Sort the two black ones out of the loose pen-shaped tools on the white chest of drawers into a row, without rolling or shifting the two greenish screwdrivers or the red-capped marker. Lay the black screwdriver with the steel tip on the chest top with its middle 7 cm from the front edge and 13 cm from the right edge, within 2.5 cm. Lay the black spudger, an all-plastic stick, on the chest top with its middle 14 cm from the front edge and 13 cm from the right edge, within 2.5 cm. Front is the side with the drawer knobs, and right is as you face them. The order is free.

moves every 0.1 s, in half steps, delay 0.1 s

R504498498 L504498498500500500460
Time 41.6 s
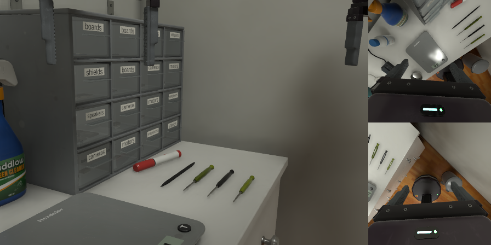C512 R589502401500600500595500533110e635467327 L477503358500600500595500533110e476404289

L513500509503506500460
L531502526507516501460
R501500499 L550502543511524500500
L566504555514528499460
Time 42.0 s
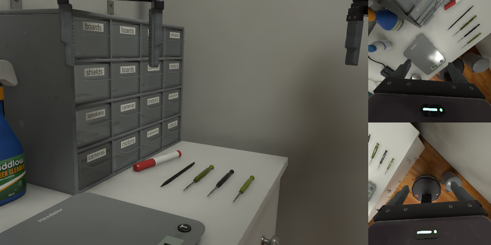C512 R589502401500600500595500533110e635467327 L483503363501600505598498522082e476405292

L573506562514530499460
L575506563514532499460
L575506563514532499473e519508547
L573508562517532499500e521506549
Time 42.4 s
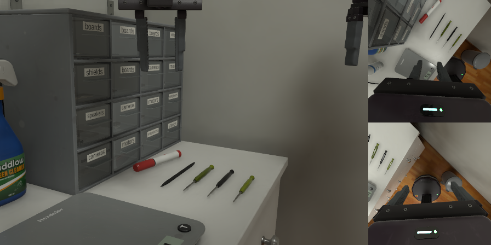C512 R589502401500600500595500533110e635467327 L499505378504599515600497498026e480408301

L572508563517532499500
L572512561514530499500
L571518559514530499500
L566522555517532499500
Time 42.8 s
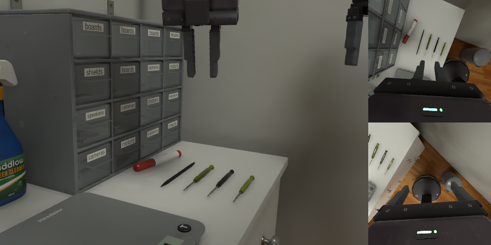C512 R589502401500600500595500533110e635467327 L514509392509596525596497473026e485411310

L554522544514528499500
L540518531511522500500
L523512516508514500500
L510504504503506500500
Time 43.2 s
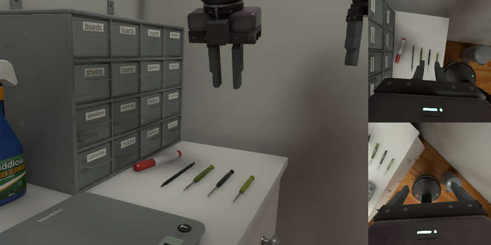C512 R589502401500600500595500533110e635467327 L523513400515594531590500457026e489414315

hold
hold
hold
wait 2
L504496496
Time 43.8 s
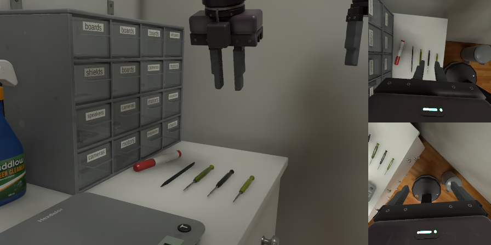C512 R589502401500600500595500533110e635467327 L523513400515594531590500456026e489414315

hold
hold
hold
R504502498 L503502500
R504512498e497512506 L504512498e506510508
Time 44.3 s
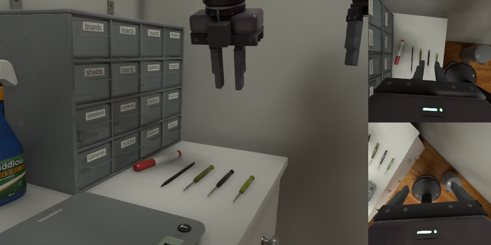C512 R589502401500600500595500533110e635467327 L524513399515594531590500456026e489414315

R503526500e497528506 L503526497e505524507
R501538499e497538506 L501536499e503538506
R501546499e500540506 L501546499e506546505
R503548497e502540504 L503548497e506548505
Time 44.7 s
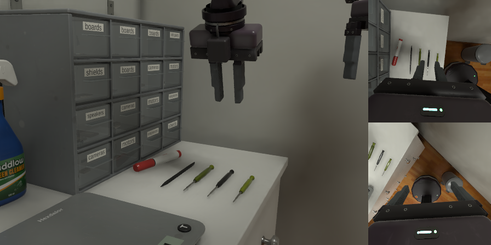C512 R589511401500600500595500533110e635475327 L524522400515594531590500456026e490422316

R503544497e502538504 L503544497e506546505
R503538497e500536506 L501536499e504542504
R503536500e497536506 L503534500e504538504
R503536500e497538506 L501536499e503540506
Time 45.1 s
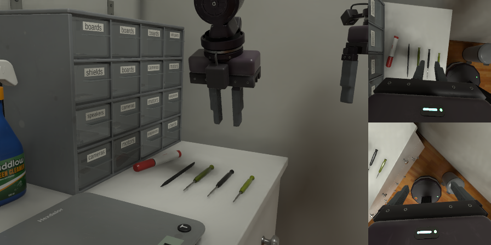C512 R590520401500600500595500533110e636484327 L524532399515594531590500456026e490431316

R501538499e497540506 L501538499e504542504
R501538499e497538506 L501536499e504542504
R501538499e497538506 L503536497e504540504
R503538500e497538506 L503538497e504542504
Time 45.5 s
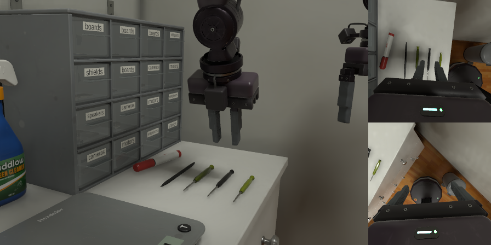C512 R589529401500600500595500533110e636493327 L524541399515594530590500456026e490440316

R504538498e499538504 L503538500e504542504
R503534497e499538504 L501534499e503540506
R501524499e495536506 L501522499e500534503
R501510499 L501508499
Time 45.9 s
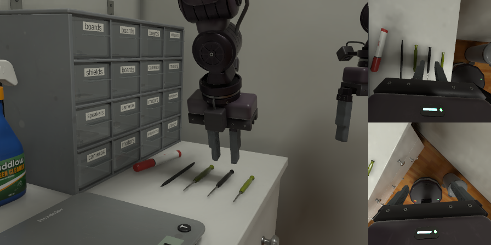C512 R589537401500600500595500533110e635502327 L524548399515594531590500456026e489448315

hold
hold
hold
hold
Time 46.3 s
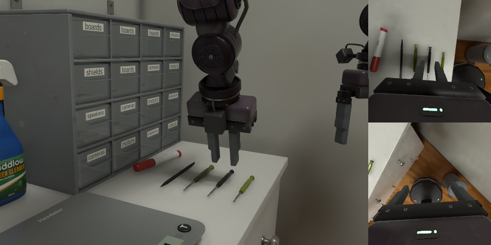C512 R589537401500600500595500533110e635503327 L524548399515594531590500456026e489449315

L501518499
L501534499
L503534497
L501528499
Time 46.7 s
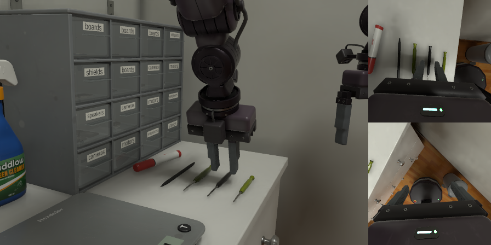C512 R589537401500600500595500533110e635503327 L524554399515594530590500456026e491452316

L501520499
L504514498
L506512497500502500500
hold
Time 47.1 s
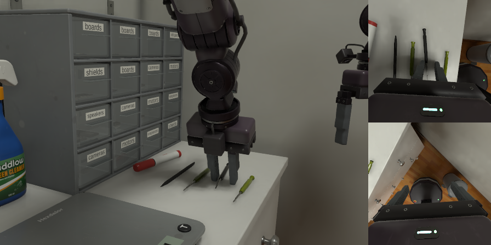C512 R589537401500600500595500533110e635503327 L524558399515594530590500456026e492453317

hold
L501482499
L501466499500498500500
L501460501500494500500
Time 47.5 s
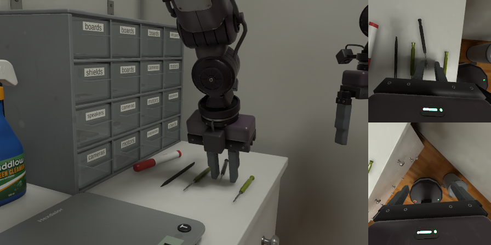C512 R589537401500600500595500533110e635503327 L524554400515594531590500456026e491452316

L505464507500488500500
L510474528500482500500
L513488545500480500500e533500541
L515498543500482500500
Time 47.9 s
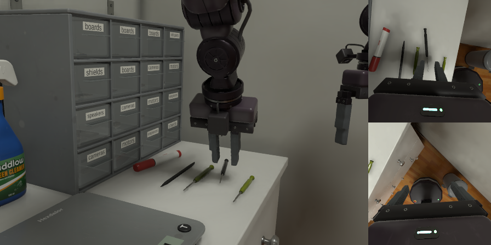C512 R589537401500600500595500533110e635503327 L525549405511594532595500467026e493451320

L511500532500486500500
L506500514
L503498500501498501500
L501498496
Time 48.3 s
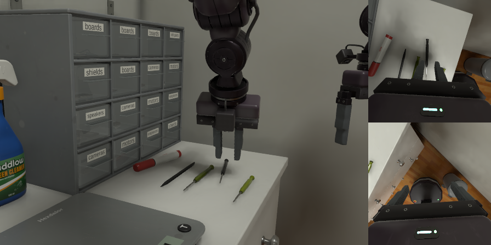C512 R590537401500600500595500533110e635503327 L526549410509594533597500474026e496451323

hold
hold
hold
L504502517500498500500
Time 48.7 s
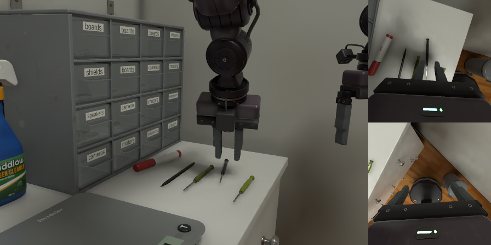C512 R589537401500600500595500533110e635503327 L526549410509594533597500474026e496451323

L504504537
L505504545500496500500
L503506544
L504510531500496500500
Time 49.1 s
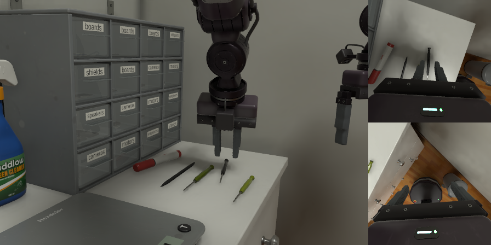C512 R589537401500600500595500533110e635502327 L527550418508594533597500476026e502453328

L503514514
L500520503
L500524497
R501498499 L503520497
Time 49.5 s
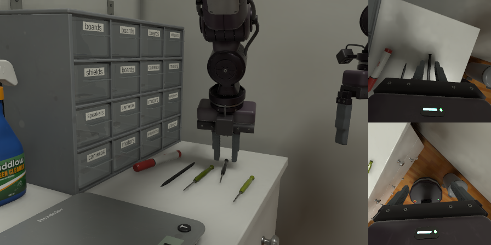C512 R589537401500600500595500533110e635503327 L527556421508594533597500477026e510456332

L501512499
hold
L501500496
hold
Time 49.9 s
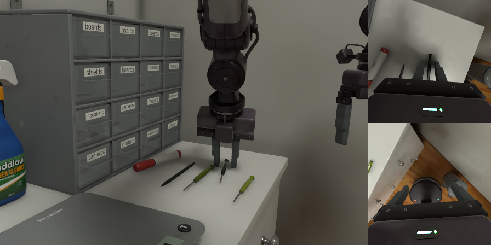C512 R590537401500600500595500533110e635502327 L527557422508594533597500477026e511457332

hold
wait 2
L501498499500500500474
hold
hold
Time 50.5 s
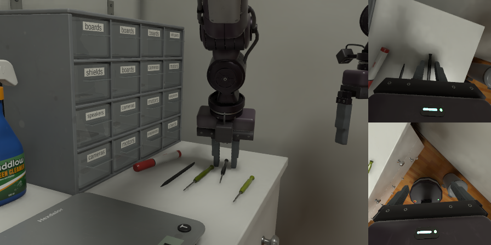C512 R590537401500600500595500533110e635502327 L527557422508594533597500478026e511457332

L503498497
hold
hold
hold
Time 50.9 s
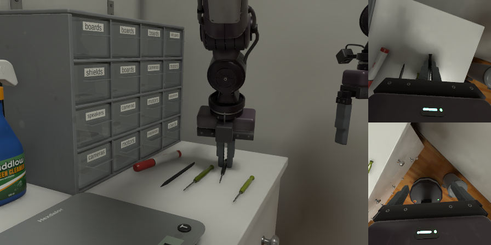C512 R590537401500600500595500533110e635502327 L527557422508594533597500478007e511457332

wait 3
L501488496500504500500
L503476497500508500500
L506466500500510500500
L514462502500512500500
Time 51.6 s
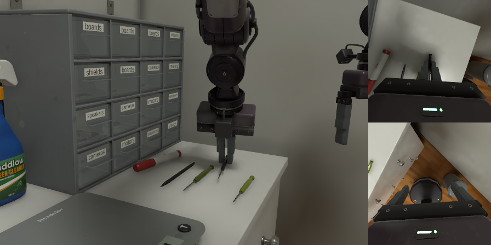C512 R590537401500600500595500533110e635502327 L527554422509594533596500474007e509456332

L535466513500514500500
L555478523499514501500
L559492527500514503500
L553504522501514501500
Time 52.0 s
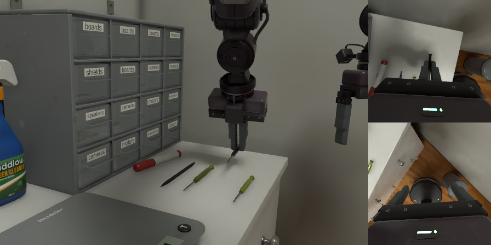C512 R589537401500600500595500533110e635502327 L536549426513594531593500463007e513453335

L533516511500510500500
L514520502500508500500
L503512497
hold
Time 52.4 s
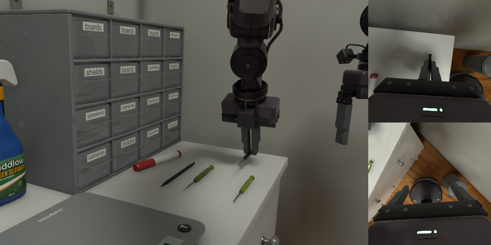C512 R590537401500600500595500533110e635503327 L542553429515594530590500456007e523455339

hold
hold
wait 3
L501496493
hold
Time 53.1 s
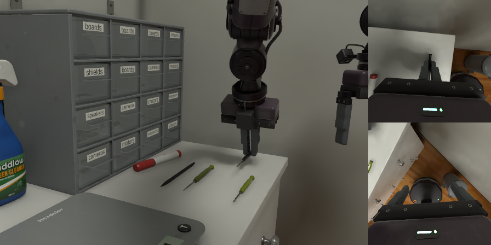C512 R590537401500600500595500533110e635503327 L542553428515594531590500456007e523455339

hold
hold
L500512497
L500524497
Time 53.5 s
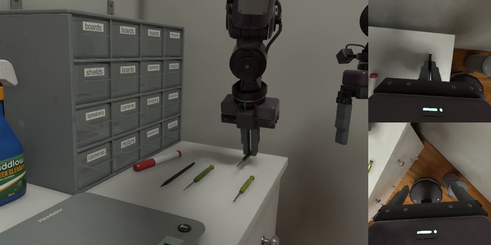C512 R590537401500600500595500533110e635502327 L542552428515594531590500456007e522455339

L501522496
L501512496
L503504494
L500500494
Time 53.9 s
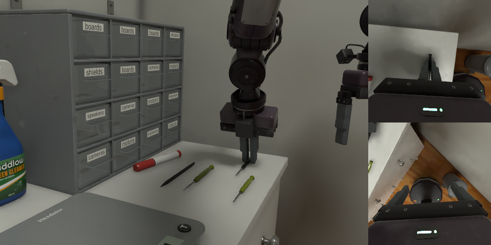C512 R590537401500600500595500533110e635502327 L542557428515594531590500456007e527458339

hold
hold
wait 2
L501498496500500500519
hold
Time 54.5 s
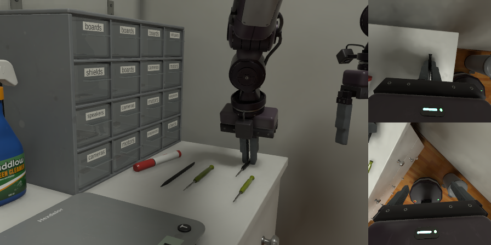C512 R590537401500600500595500533110e635502327 L542557428515594531590500456007e527458339

hold
hold
hold
L504498493
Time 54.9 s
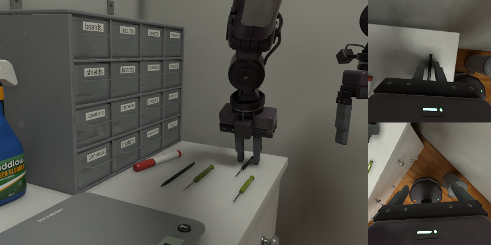C512 R590537401500600500595500533110e635502327 L541557429515594531590500457026e527458339

L504492493
L503480494
L493466493e473476497
L484456485
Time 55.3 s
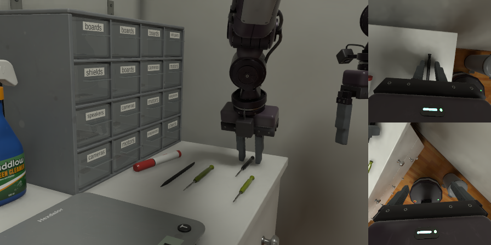C512 R590537401500600500595500533110e635503327 L542555428515594531590500456026e523456339

L462458473
L439470460
L423484454
L420490451
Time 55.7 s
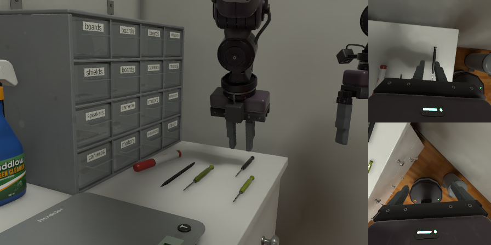C512 R590537401500600500595500533110e635503327 L531548422514594531590500457026e506451332

L420496451
L421498450e451488458
L426500451e460488466
L430498458
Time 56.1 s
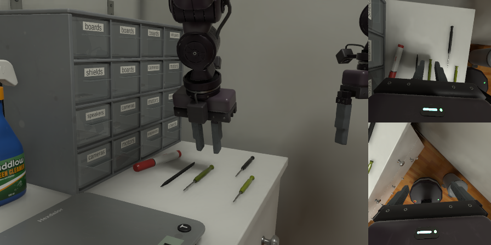C512 R589537401500600500595500533110e635503327 L515547413515594531590500456026e496449324

L445502466
L465510476
L482508487
L494502495
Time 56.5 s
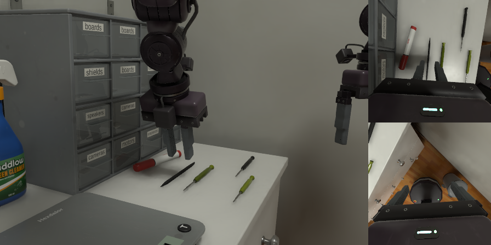C512 R589537401500600500595500533110e635503327 L501549405515594531590500456026e490448317

hold
hold
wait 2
L504498498
hold
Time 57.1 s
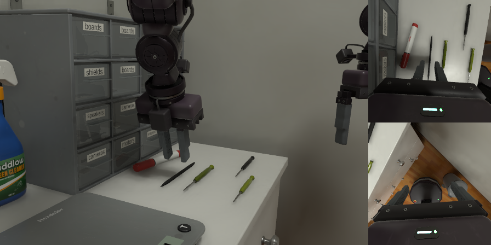C512 R589537401500600500595500533110e635503327 L501549405515594531590500456026e490448317

L504498501
L503498500
hold
hold
L503514497
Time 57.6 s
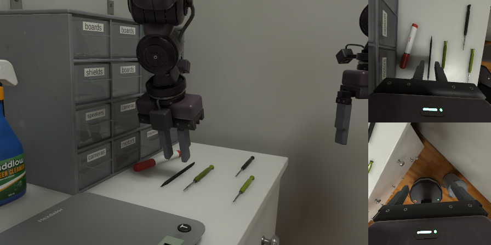C512 R589537401500600500595500533110e635503327 L501549405515594531590500456026e490448317

L503528497
L503530497
L501524499
L503518497
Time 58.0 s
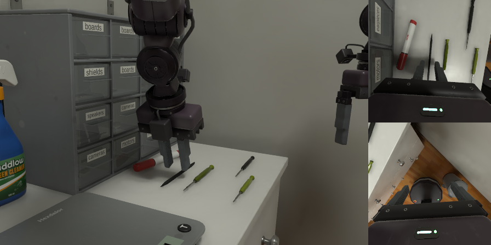C512 R589537401500600500595500533110e635503327 L501554405515594530590500456026e492451318

L504512498
hold
L501500499
hold
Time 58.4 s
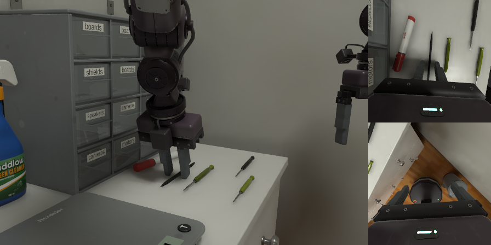C512 R589537401500600500595500533110e635503327 L501557405515594531590500456026e493453319

hold
L503498497500500500474
hold
hold
hold
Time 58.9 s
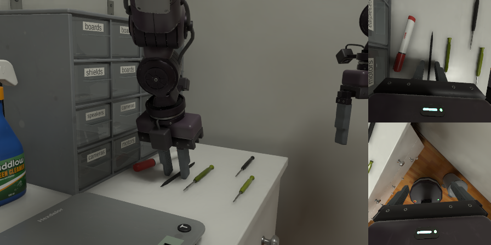C512 R589537401500600500595500533110e635503327 L501557405515594531590500456022e493453319

hold
hold
hold
hold
L501484499
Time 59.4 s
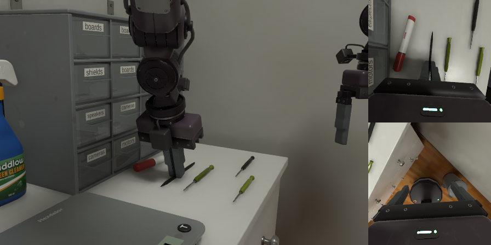C512 R589537401500600500595500533110e635503327 L501557405515594531590500456004e493453319

L504468501
L515458511
L527458524
L546472548
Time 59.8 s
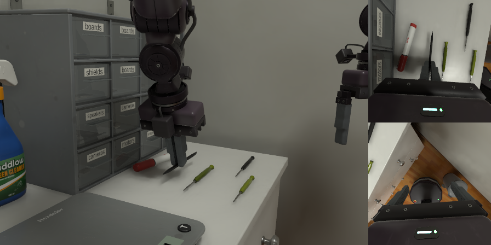C512 R589537401500600500595500533110e635503327 L504550408515594531590500456004e493450319

L561484567
L565496568
L556504560
L538514538
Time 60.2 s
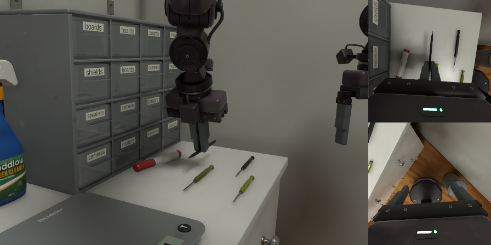C512 R590537402500600500595500533110e635503327 L515549421515594530590500456004e504451330

L521518516
L507512504
hold
hold
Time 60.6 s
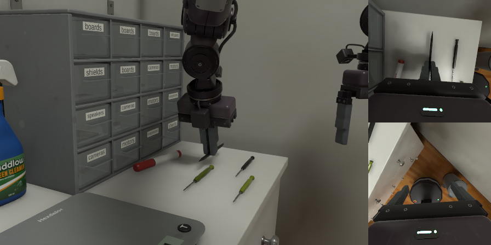C512 R589537401500600500595500533110e635503327 L519552426515594531590500456004e515454336

hold
L503498494
hold
L501506493
L501518493
L503524494
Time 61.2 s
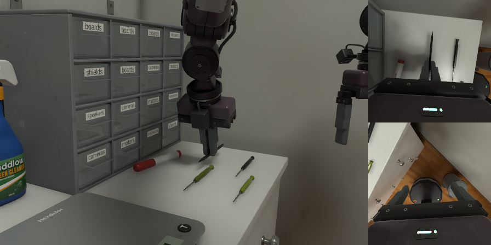C512 R590537401500600500595500533110e635503327 L519554426515594530590500456004e517456336

L504518496
L503508494e517506505
L503500494e507500504
Le509502502
